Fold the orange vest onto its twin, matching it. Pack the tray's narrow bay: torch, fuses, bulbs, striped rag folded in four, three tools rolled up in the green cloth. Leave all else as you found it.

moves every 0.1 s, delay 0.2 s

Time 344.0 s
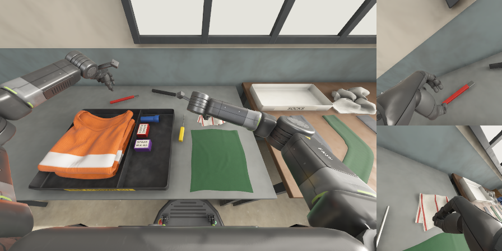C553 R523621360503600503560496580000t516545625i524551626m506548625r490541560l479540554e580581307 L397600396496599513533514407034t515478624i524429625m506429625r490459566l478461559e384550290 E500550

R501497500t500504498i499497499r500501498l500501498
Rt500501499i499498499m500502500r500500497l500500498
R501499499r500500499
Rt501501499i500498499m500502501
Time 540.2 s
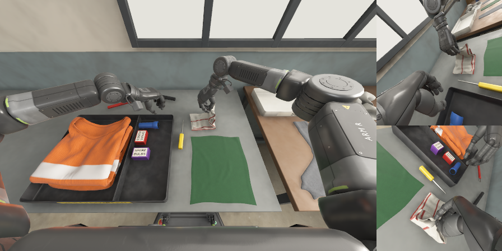C553 R527617362535594504407535490000t514546622i522556625m502554625r487549621l473550609e582553310 L466605350510599510431514429020t515470624i521435625m504435625r487435622l473433609e381553282 E500550

R484508498501500493500 L491497497500502500500
R485510498501500493500 L491497496500502500500
R485511497501500493500 L491497496500502500500
R487512497501500493500 L491497496500502500500
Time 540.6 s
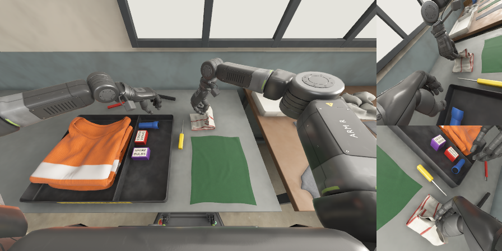C553 R521620362543590505410543491000t514546622i522556625m502554625r487549621l473550609e576553311 L463604349510599510430514430020t515470624i521435625m504435625r487435622l473433609e379553279 E500550

R488512497500500494500 L492497497500502500500
R490511498501500495500 L493497497500502501500
R492509499501500496500 L494497497500502501500
R494508499 L496497498
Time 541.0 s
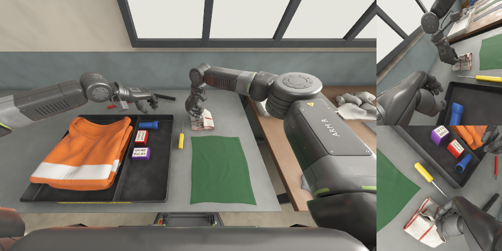C553 R516625361552585505415552491000t514546622i522556625m502554625r487549621l473550609e567555313 L459603348511599509428514432020t515470624i521435625m504435625r487435622l473433609e377553276 E500550

R497506499500500498500 L497498498500501500500
hold
hold
R501499499
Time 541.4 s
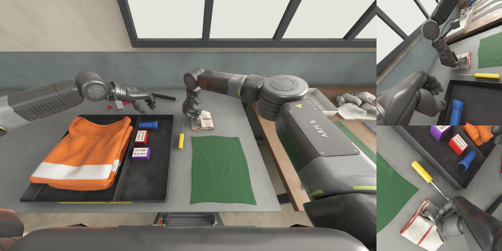C553 R513629361556583505417556492000t514546622i522556625m502554625r487549621l473550609e562557313 L456603347510599509426514434020t515470624i521435625m504435625r487435622l473433609e376553275 E500550

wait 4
L502498499
hold
hold
hold
R499502499
